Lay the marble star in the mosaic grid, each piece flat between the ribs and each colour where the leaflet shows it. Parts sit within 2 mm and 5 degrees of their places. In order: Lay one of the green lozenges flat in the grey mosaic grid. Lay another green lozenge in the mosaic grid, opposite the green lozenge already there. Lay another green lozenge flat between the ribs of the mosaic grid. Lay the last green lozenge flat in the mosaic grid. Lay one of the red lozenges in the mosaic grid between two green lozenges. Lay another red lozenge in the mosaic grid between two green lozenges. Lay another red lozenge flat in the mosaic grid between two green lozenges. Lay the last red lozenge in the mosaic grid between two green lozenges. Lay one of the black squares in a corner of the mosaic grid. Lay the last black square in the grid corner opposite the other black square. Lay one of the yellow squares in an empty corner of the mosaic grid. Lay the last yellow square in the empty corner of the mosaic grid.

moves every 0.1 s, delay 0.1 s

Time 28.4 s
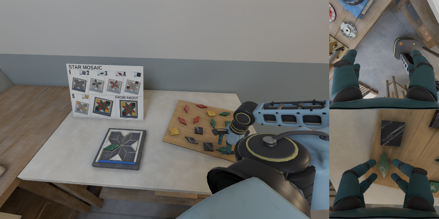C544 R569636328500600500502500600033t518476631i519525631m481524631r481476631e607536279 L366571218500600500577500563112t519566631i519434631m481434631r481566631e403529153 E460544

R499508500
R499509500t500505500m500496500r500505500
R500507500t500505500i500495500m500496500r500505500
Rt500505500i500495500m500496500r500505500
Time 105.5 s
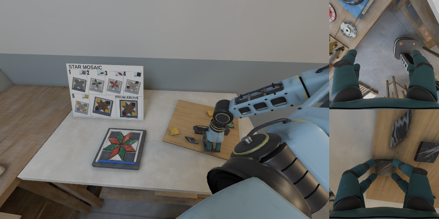C544 R552638333500600500510500600033t518475631i519525631m481525631r481475631e597528303 L366570218500600500577500563112t519566631i519434631m481434631r481566631e403529153 E460544

Rt500505499i500493498m500493498r500508498
Rt500505499i500493498m500493498r500508498
Rt500505499i500491498m500491498r500509498
Rt500506498i500490497m500490497r500510497
Rt500507498i500489496m500489496r500511496
Rt500508498i500487496m500487496r500513496
Rt500509497i500486495m500486495r500514495
Rt500510497i500485495m500485495r500515495
Ri500483494m500484494r500517494
R500501500t500511496i500482493m500482493r500518493
R501499500
R500496500t500513495i500480492m500480492r500520492
R500491500t500514495i500479491m500479491r500522491
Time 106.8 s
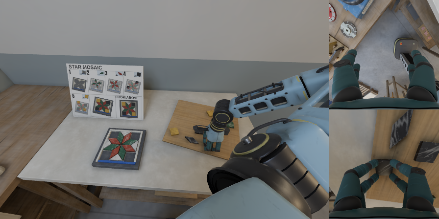C544 R552637333500600500510500600023t518481630i519520630m481519630r481480630e597528303 L366570218500600500577500563112t519566631i519434631m481434631r481566631e403529153 E460544

R496483499t500515495i500477491m500477491r500523491
R490473499
R476471499
R459476500
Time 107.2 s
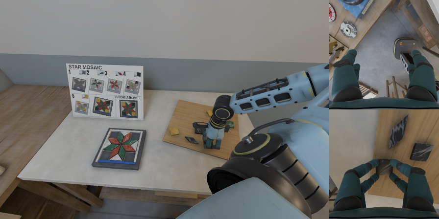C544 R548629333500600500510500600023t518481630i519520630m481520631r481481630e597525300 L366570218500600500577500563112t519566631i519434631m481434631r481566631e403529153 E460544

R444486501
R436494502499499500500
R433498502
R433500500500499501500
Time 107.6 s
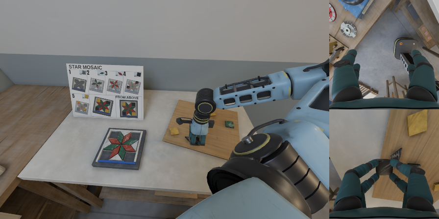C544 R531626333501600499509500600023t518481630i519520631m481520631r481481630e596534308 L366570218500600500577500563112t519566631i519434631m481434631r481566631e403529153 E460544

R433499499
R433499497
R433499495
R432500494
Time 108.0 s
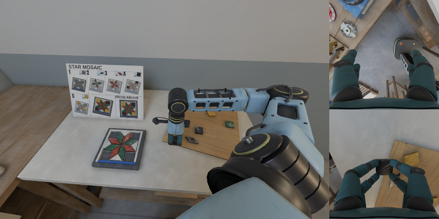C544 R505626333500600499508501600022t518481630i519520631m481520631r481481630e581571325 L366570218500600500577500563112t519566631i519434631m481434631r481566631e403529153 E460544

R432500492501499500500
R433500489
R434499487
R434500486
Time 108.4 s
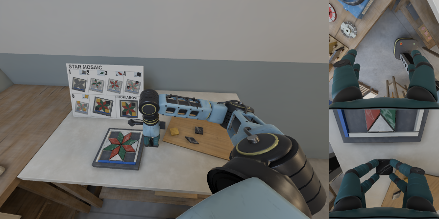C544 R482626330501600499508501600022t518481630i519520631m481520631r481481630e556587329 L366570218500600500577500563112t519566631i519434631m481434631r481566631e403529152 E460544

R434500485501499501500
R435500484
R435500483501498501500
R436500483
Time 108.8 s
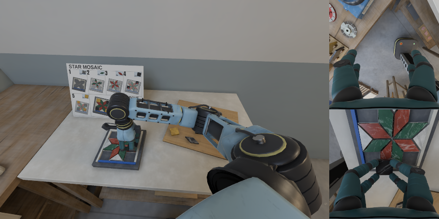C544 R461626326501600499508501600022t518481630i519520631m481520631r481481630e538590329 L366570218500600500577500563112t519566631i519434631m481434631r481566631e404529153 E460544

R440502485
R447504488
R459506492
R472506495
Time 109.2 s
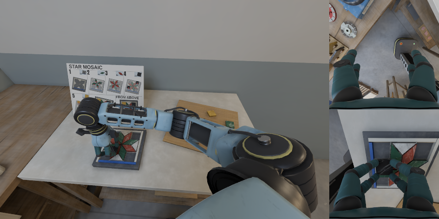C544 R439627321502600499506501600022t518481630i519520631m481520631r481481630e514588323 L366571218500600500577500563112t519566631i519434631m481434631r481566631e404529153 E460544

R484506498
R493506500
R499506501
hold
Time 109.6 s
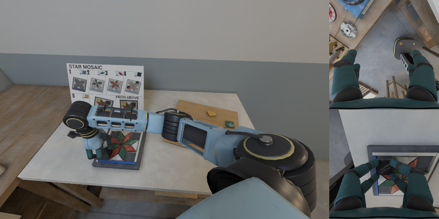C544 R435629320501600500506500600023t518481630i519520631m481520631r481481630e510588321 L366570218500600500577500563112t519566631i519434631m481434631r481566631e404529153 E460544

R501503500
R501501500
hold
hold
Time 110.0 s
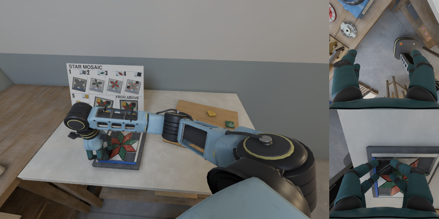C544 R435630320500600500506500600023t518481630i519520631m481520631r481481630e510588321 L366571218500600500577500563112t519566631i519434631m481434631r481566631e404529153 E460544

hold
R502501500
R501503500500501500500
R501505500
R501505500
R502505499
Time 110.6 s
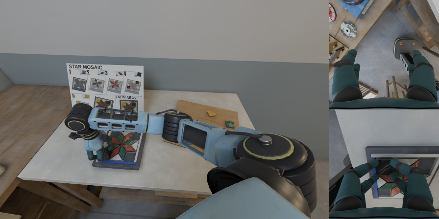C544 R435631320501600500507500600023t518481630i519520631m481520631r481481630e510588321 L366571218500600500577500563112t519566631i519434631m481434631r481566631e404529153 E460544

R502504499
hold
R501501500
hold
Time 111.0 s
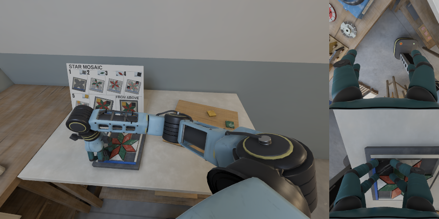C544 R435633320500600500507500600023t518481630i519520631m481520631r481481630e510589320 L366570218500600500577500563112t519566631i519434631m481434631r481566631e404529153 E460544

hold
hold
R502498500t500514495i500478490m500477490r500521491
Rt500507497i500486494m500486494r500513495
R502497500t500493500i500503499m500503499r500496499
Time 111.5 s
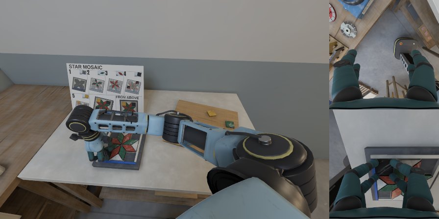C544 R435633320500600500507500600023t518481630i519520631m481520631r481481630e510589320 L366571218500600500577500563112t519566631i519434631m481434631r481566631e404529153 E460544

R501497500t500484501i500515501m500515501r500484501
R502493500t500482501i500518501m500518501r500482501
R505489501t500488501i500515501r500485501
R515485504500501500500i500507500m500507500r500493500
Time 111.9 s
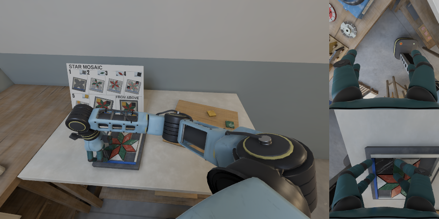C544 R435631320500600500507500600054t518464631i519534631m481534631r481465631e511589321 L366571218500600500577500563112t519566631i519434631m481434631r481566631e404529153 E460544

R527483509r500498500e522495515
R542487514500502500500e538489525
R554492518e551487528
R562497520499502500500e559491524
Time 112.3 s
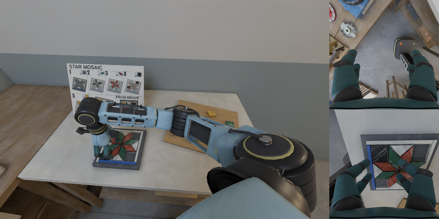C544 R447626324500600501509499600057t518463631i519536631m481536631r481463631e522586328 L366571218500600500577500563112t519566631i519434631m481434631r481566631e404529153 E460544

R564498521499502500500e561495516
R564499521499502499500e561495510
R564500520500502499500e561492505
R564501520500502499500
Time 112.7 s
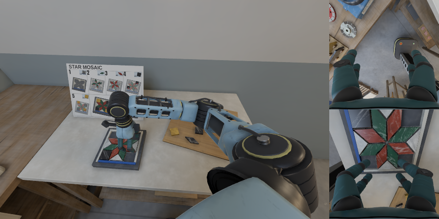C544 R465626330499600500511500599057t518463631i519536631m481536631r481463631e538585332 L366571218500600500577500563112t519566631i519434631m481434631r481566631e404529152 E460544

R564500521500502499500
R564500521499502499500
R564500521499502499500
R564500521499502499500
